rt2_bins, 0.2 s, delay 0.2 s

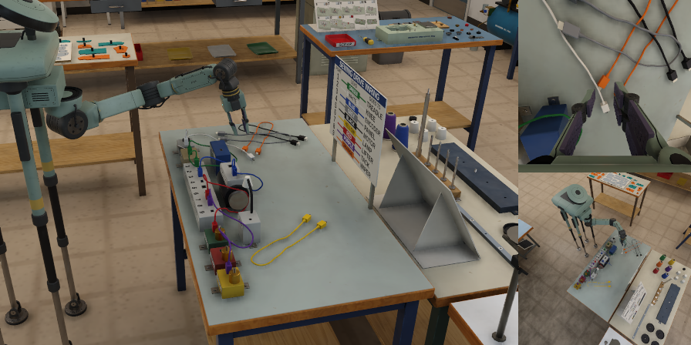R 853 24 95, 23 0 -97, 97 11 22, 31. Base. Camera 559 -2035 1060, 15 86 -49, 99 -17 1

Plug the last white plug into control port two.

0 134 114 121 124 145 148 189 128 128 128
